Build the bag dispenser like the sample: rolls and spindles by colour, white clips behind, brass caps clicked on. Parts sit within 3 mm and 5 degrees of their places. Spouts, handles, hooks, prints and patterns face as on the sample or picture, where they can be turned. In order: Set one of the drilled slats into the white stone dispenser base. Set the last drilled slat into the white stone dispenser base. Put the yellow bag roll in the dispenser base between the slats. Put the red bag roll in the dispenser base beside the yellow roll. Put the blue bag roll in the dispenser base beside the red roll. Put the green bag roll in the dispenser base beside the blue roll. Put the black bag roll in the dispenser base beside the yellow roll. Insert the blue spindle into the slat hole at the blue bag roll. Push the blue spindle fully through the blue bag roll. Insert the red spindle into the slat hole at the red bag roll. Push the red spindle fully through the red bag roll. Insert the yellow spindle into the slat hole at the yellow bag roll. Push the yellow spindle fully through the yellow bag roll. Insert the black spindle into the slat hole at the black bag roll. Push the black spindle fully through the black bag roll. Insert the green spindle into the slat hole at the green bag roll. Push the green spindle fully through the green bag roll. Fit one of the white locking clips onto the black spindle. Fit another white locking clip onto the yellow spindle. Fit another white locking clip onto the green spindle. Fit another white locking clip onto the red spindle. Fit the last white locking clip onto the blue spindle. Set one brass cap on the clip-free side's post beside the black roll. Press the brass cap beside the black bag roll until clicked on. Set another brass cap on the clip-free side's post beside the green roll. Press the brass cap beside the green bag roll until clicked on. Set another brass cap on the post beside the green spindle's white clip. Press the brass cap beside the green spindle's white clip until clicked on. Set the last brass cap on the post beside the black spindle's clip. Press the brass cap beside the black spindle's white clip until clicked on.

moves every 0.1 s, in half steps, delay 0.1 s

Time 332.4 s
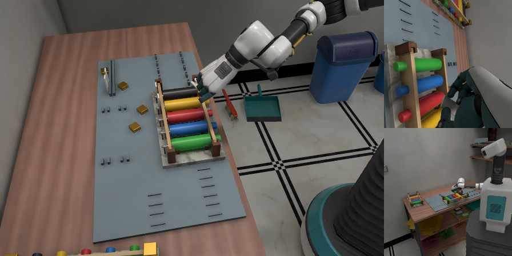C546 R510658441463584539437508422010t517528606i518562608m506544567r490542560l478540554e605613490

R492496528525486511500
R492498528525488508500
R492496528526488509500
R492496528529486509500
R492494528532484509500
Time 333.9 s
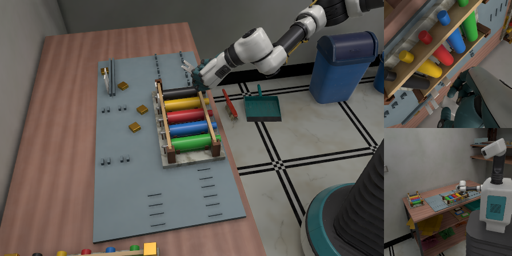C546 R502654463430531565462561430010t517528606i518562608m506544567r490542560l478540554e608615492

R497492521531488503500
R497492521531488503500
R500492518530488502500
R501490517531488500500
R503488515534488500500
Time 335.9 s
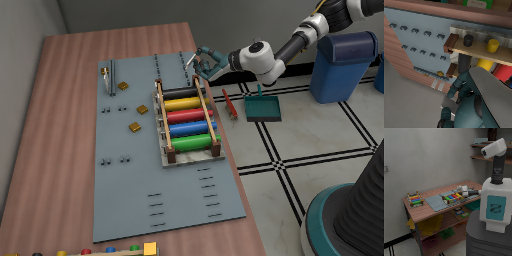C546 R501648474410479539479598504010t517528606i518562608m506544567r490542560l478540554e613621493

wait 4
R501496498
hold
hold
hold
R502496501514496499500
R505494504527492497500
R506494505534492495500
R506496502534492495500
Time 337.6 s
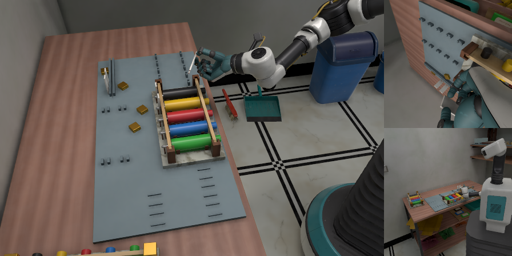C546 R502647474405474519484589543010t517528606i518562608m506544567r490542560l478540554e615625492

R506498500534492495500
R507498498532494493500
R505498497531494492500
R507502495529494491500
R508502497528494492500
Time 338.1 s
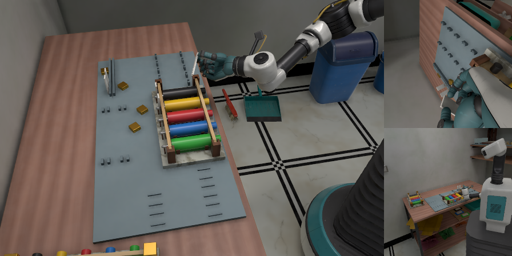C546 R503648474403477507487575565010t517528606i518562608m506544567r490542560l478540554e617627492

R508502497528496492500
R505500497529496494500
R505500497529496494500
R507502495529494494500
R510504495531494492500
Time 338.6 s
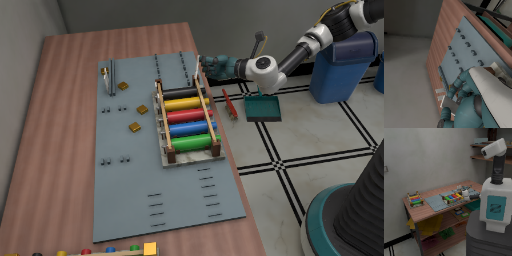C546 R504650473401483498488558581010t517528606i518562608m506544567r490542560l478540554e618629491

R510506495532496490500
R508506494532496490500
R507506492529496491500
R508506494529496491500
R509506492532496490500
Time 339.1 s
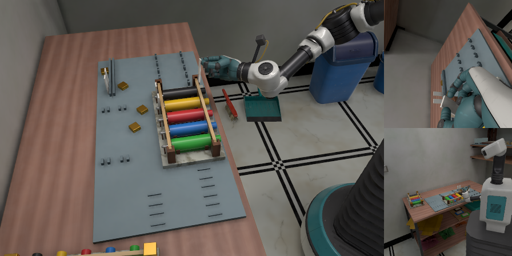C546 R505652472401492491489538592010t517528606i518562608m506544567r490542560l478540554e620631490

R509506492532496490500
R509506492532496490500
R509508492529496491500
R511510494529496491500
R510508495528498492500
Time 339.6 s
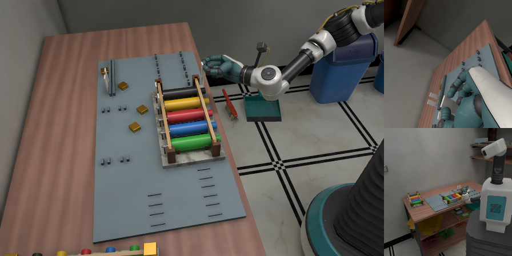C546 R508656470401505487487511599010t517528606i518562608m506544567r490542560l478540554e622633490

R507508495525498492500
R504518495
R504530495
R503542497500500500500
R501544498
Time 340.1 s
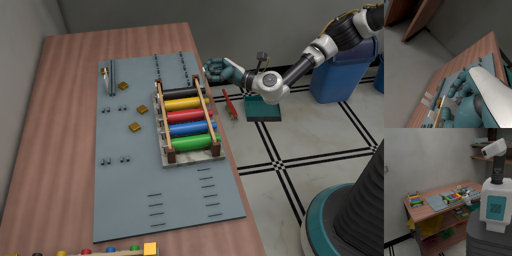C546 R508661469401510487487500599010t517528606i518562608m506544567r490542560l478540554e624637486

R501548498
R501546498
R501534498
R501520498
R503508497
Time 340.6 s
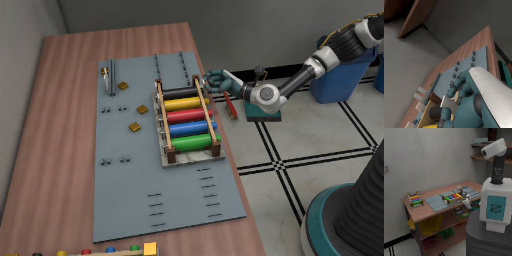C546 R508672469401510487487500599010t517528606i518562608m506544567r490542560l478540554e625641479

hold
hold
hold
R502496501
R503498503
R503502503
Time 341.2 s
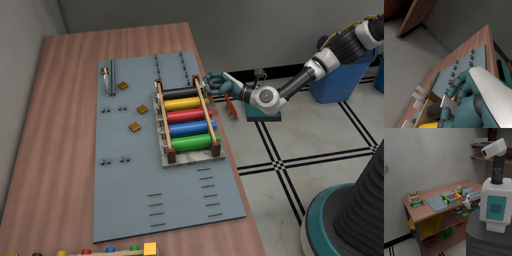C546 R509674469401510487487500599010t517528606i518562608m506544567r490542560l478540554e625642479

R503506500
R503506497
R500504497
R497502497
R494500498
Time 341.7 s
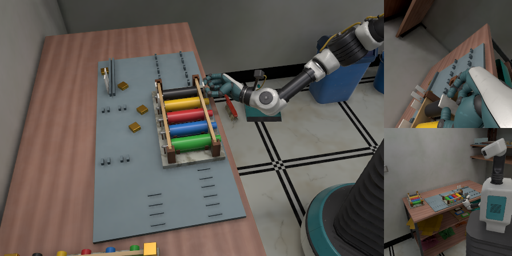C546 R508676469401510487487500599010t517528606i518562608m506544567r490542560l478540554e625642477

R494498498
R495494496
R497494497
hold
hold
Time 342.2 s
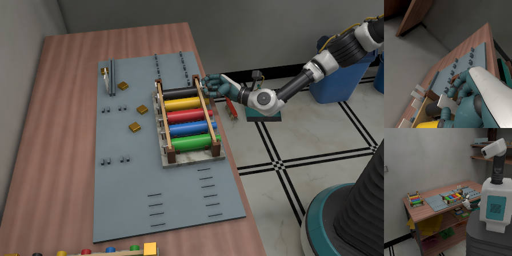C546 R507676469401510487487500599010t517528606i518562608m506544567r490542560l478540554e624642476

hold
hold
R501494498500498500500
R501496498503498500500
R501496498503500500500
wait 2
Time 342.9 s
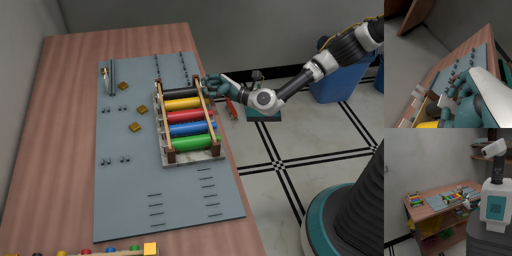C546 R507676469402511486486499599010t517528606i518562608m506544567r490542560l478540554e623642476

hold
Ri501498499
Rt501500500i500499500
R500496500t500498500i500502500
Rt499495502i499505500
Rt499491500i499511499m500500502r500499502l500500501
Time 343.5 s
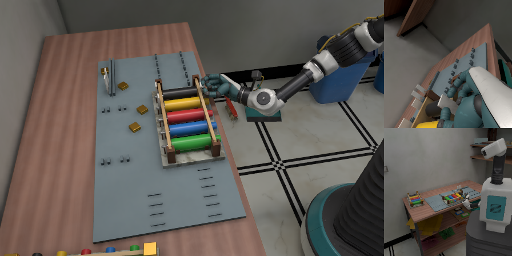C546 R506676469402511486486499599015t517525607i517566608m506544568r490542560l478540554e623642476

Rt500494499m500500504r500500502l501499502
Rm500500505r500500502l501499504
Rm500500504r500500502
hold
Rm500500502r500500502l500500502
Rm500500501r500500502
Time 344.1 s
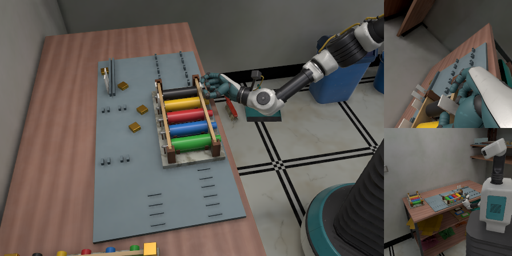C546 R506676469402511486486499599023t517520606i517573608m506544574r490541564l479539559e623642476

R504494498l500500501
R508490499r500499501
R513484500r500499501
R517478502
R520474501
R523474501
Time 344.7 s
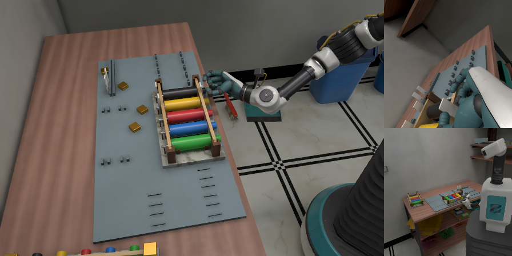C546 R510672470402511486486499599023t517520606i517573608m506544574r491540566l479539560e625641481

R516472500
R506466500
R495460496
R493456496
R490452497
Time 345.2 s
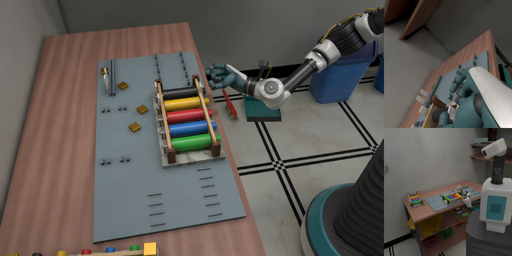C546 R510663470402511486486499599023t517520606i517573608m506544574r491540566l479539560e625637487

R491450498
R491456498495500503500
R494470500486502504500
R496482502478504507500
R495484503474504509500
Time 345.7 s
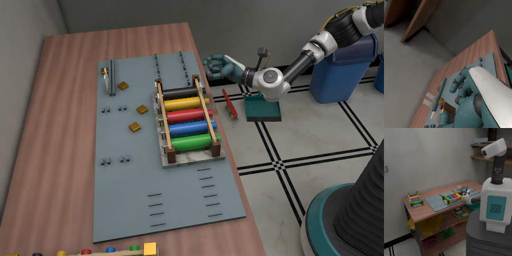C546 R508656470401507487487507599023t517520606i517573608m506544574r491540566l479539560e622633490

R495486503470504511500
R493484505470502511500
R495486503470502511500
R495486503468504510500
R495486503468504510500
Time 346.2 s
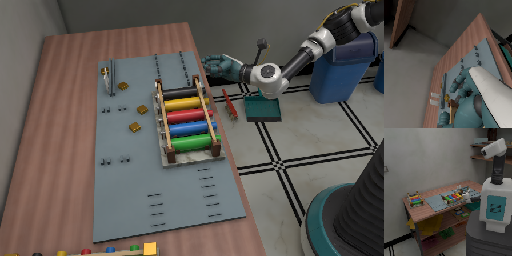C546 R506653471401494489488532594023t517520606i517573608m506544574r491540566l479539560e621631491

R495486503469504508500
R495488503469504508500
R495486503471504509500
R495486503471506509500
R496490502469506508500
